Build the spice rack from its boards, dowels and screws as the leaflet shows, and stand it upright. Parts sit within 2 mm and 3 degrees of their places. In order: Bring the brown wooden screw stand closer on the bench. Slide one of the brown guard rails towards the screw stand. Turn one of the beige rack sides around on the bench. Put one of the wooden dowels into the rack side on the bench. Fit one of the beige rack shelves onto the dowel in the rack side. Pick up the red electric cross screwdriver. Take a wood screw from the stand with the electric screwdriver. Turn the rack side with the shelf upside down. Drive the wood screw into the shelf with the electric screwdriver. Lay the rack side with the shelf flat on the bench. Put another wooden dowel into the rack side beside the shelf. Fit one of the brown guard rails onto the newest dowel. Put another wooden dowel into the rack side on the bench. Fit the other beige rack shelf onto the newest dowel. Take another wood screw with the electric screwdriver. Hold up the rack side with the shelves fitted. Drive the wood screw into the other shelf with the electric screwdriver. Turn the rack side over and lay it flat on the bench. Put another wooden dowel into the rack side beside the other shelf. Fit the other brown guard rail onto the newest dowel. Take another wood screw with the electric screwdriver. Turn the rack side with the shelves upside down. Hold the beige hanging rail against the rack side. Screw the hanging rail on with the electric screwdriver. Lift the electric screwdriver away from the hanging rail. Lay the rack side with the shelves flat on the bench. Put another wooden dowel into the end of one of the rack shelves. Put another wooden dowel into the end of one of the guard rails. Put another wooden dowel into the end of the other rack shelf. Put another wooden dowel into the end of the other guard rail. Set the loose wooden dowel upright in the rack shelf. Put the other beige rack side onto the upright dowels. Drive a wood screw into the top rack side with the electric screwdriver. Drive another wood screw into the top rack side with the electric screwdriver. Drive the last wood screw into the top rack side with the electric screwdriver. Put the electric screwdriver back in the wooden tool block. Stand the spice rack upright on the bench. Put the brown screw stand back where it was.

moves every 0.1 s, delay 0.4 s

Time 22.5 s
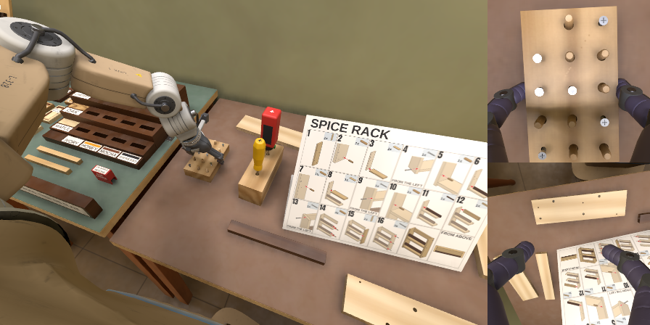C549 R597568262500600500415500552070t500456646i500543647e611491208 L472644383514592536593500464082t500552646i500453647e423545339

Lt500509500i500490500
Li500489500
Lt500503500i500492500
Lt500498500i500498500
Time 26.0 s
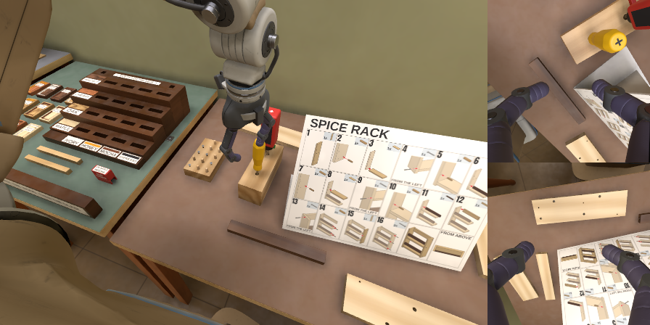C549 R597568262500600500415500552070t500456646i500543647e611491209 L507594334503599511573490568035t500528645i500476645e455505330

L516549475496484500500
L514542479497486500500
L511532484497489499500
L506517490498494499500
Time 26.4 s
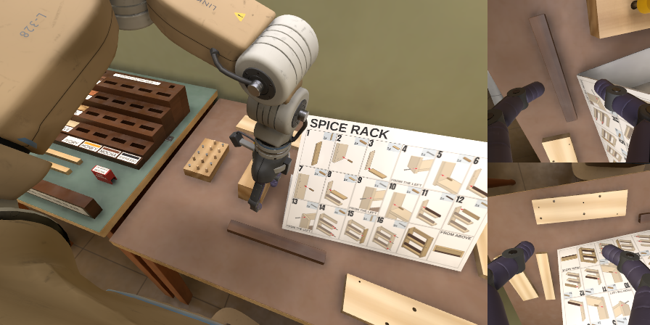C549 R597568262500600500415500552070t500456646i500543647e611491209 L516617321500600504550496586052t500535646i500467647e471521332

L501506496
hold
hold
hold
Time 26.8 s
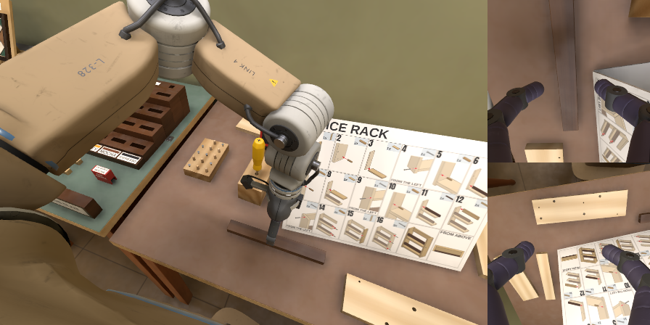C549 R597568262500600500415500552070t500456646i500543647e611491209 L521631314499600500536500593052t500535646i500466647e479533331

hold
L498499500
L497499501
hold
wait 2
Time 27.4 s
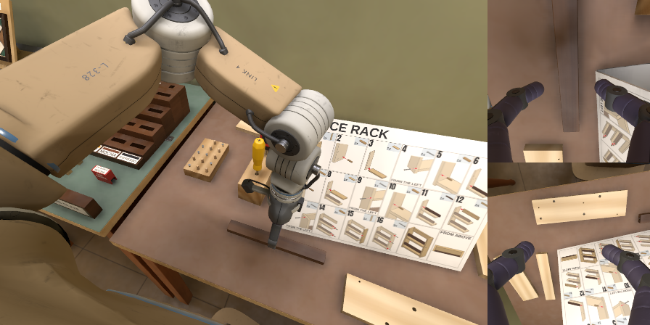C549 R597568262500600500415500552070t500456646i500543647e611491209 L521631314500600500536500593052t500535646i500466647e479533331

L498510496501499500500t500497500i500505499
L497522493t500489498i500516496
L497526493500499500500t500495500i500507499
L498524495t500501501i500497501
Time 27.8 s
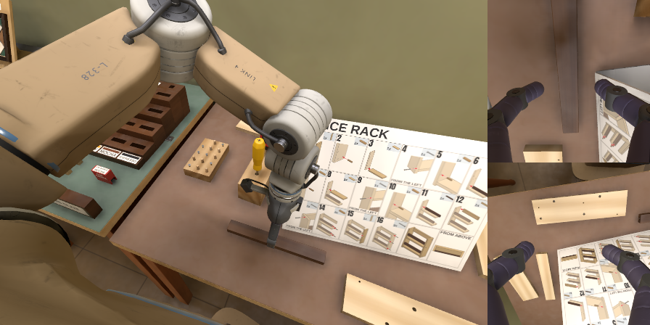C549 R597568262500600500415500552070t500456646i500543647e611491209 L521631314500600500536500593052t500535646i500466647e478533331

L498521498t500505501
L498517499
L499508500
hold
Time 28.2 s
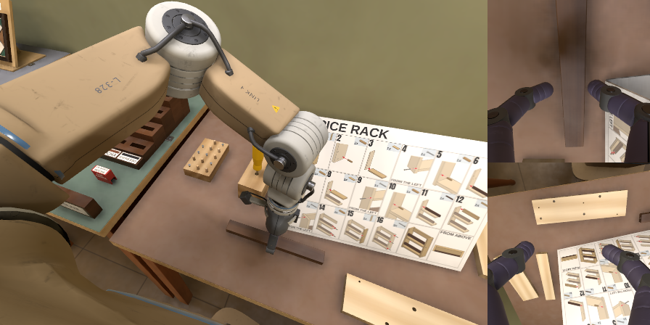C549 R597568262500600500415500552070t500456646i500543647e611491209 L520642312499600500534500594038t500529646i500475645e481541331

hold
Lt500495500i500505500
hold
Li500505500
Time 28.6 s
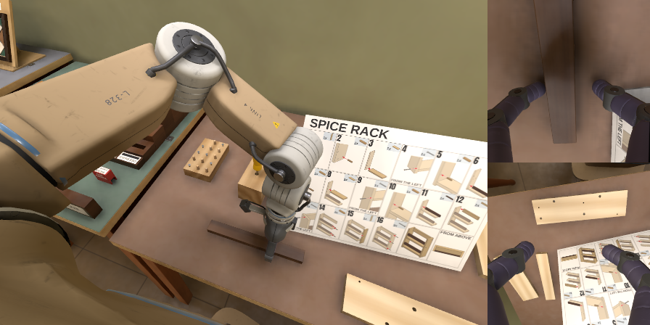C549 R597568262500600500415500552070t500456646i500543647e611491209 L520646312500600500535500594048t500533646i500468647e481544330

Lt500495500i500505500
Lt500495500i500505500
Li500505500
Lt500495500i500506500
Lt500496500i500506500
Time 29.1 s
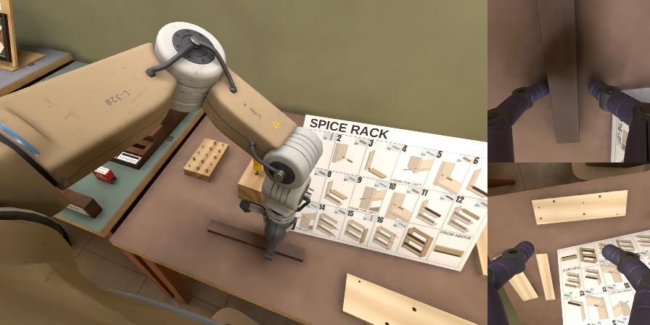C549 R597568262500600500415500552070t500456646i500543647e611491209 L520646312500600500535500594037t500527646i500473647e481544331

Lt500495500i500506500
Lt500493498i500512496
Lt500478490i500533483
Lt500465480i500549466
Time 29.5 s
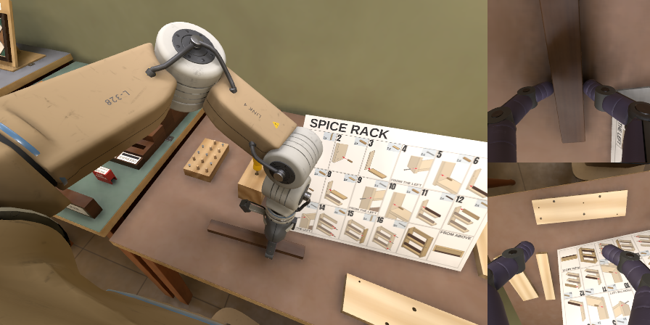C549 R597568262500600500415500552070t500456646i500543647e611491209 L520646312500600500534500594027t500522646i500478647e481544331

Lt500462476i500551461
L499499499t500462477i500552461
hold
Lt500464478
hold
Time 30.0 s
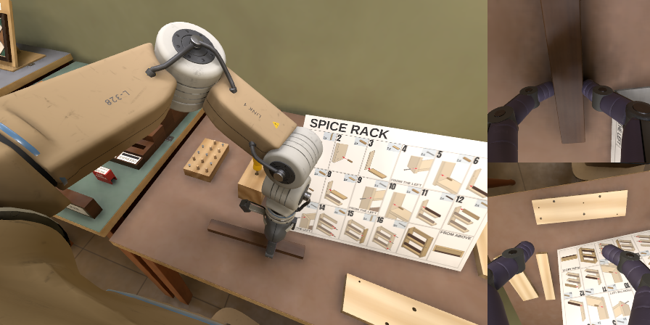C549 R597568262500600500415500552070t500456646i500543647e611491209 L520646312500600500534500594023t500519645i500480646e481544330

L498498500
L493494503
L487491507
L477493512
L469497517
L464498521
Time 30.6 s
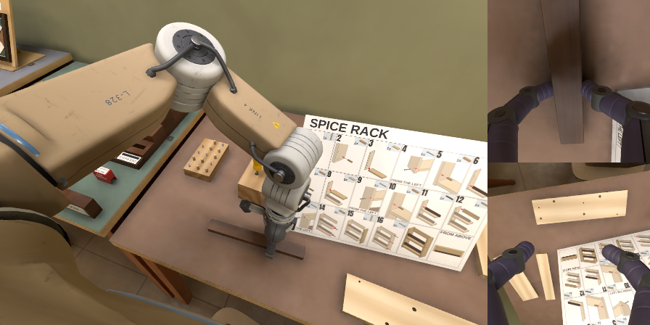C549 R597568262500600500415500552070t500456646i500543647e611491209 L520646312500600500535500594022t500519645i500480646e480544331

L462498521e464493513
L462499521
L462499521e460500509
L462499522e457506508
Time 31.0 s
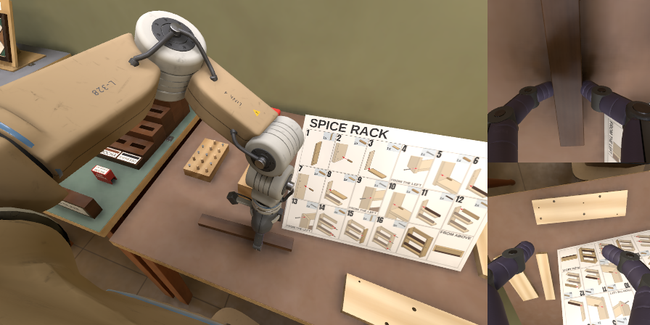C549 R597568262500600500415500552070t500456646i500543647e611491209 L510644318500600500534500594022t500519645i500480646e468542337

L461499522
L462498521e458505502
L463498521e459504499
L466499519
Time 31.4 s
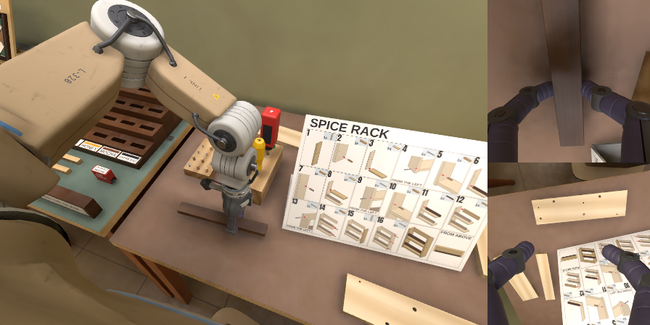C549 R597568262500600500415500552070t500456646i500543647e611491209 L494644328500600500535500594022t500519645i500480646e451541341

L469499518
L478503512
L489506506
L496504501
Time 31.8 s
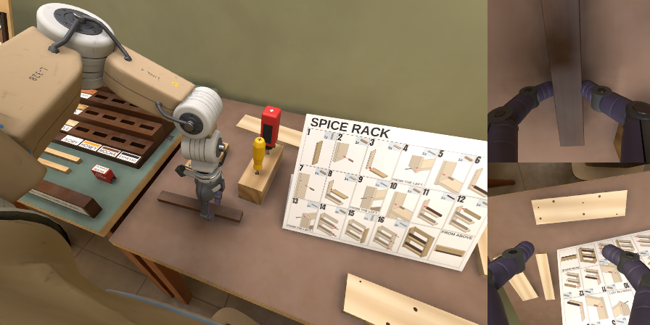C549 R597568262500600500415500552070t500456646i500543647e611491209 L479644338500600500535500594022t500519645i500480646e433542341

L499501499
L500499499
hold
hold
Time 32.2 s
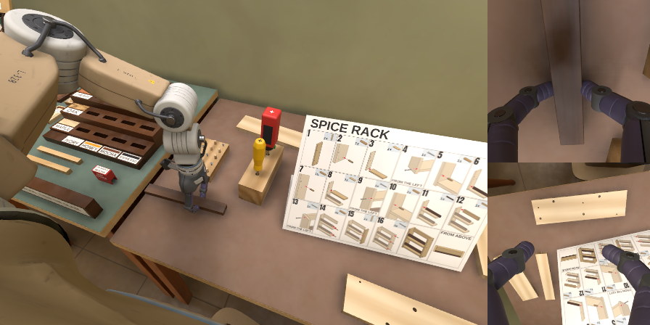C549 R597568262500600500415500552070t500456646i500543647e611491209 L471646342500600500535500594022t500519645i500480646e428543340

hold
L501498499
L501498498
L501498498
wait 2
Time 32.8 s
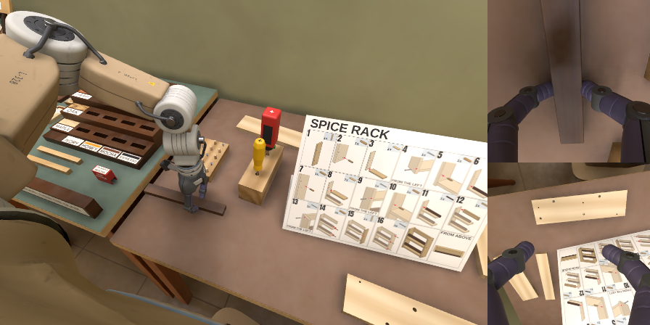C549 R597568262500600500415500552070t500456646i500543647e611491209 L471647342500600500535500594022t500519645i500480646e428543340

hold
Lt500480491i500532485
Lt500499500i500501500
Lt500502500i500498500
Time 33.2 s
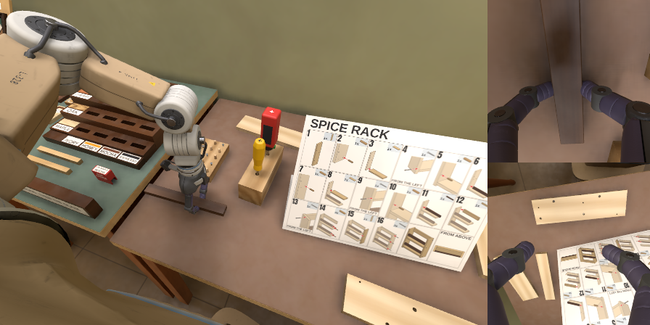C549 R597568262500600500415500552070t500456646i500543647e611491209 L471647342500600500535500594023t500519645i500480646e428543340

Lt500504500i500496500
Lt500507500i500493500
Lt500509500i500493499
Lt500506501i500495500
Lt500502501i500498500
hold
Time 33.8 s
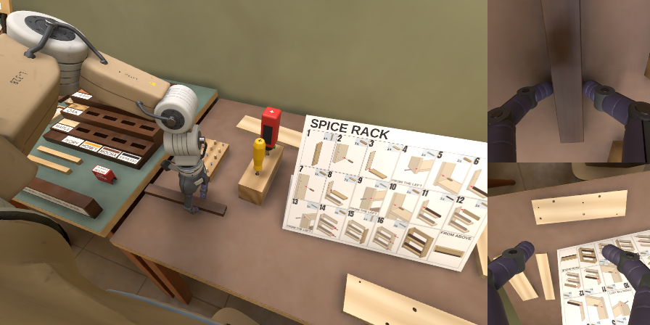C549 R597568262500600500415500552070t500456646i500543647e611491209 L471647342500600500535500594032t500524645i500475647e428543340

Li500501500
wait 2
R499499501 L501486498t500512500i500489500
R499498504 L503473496t500524500i500477500
L515467486t500529500i500471500
L528468475
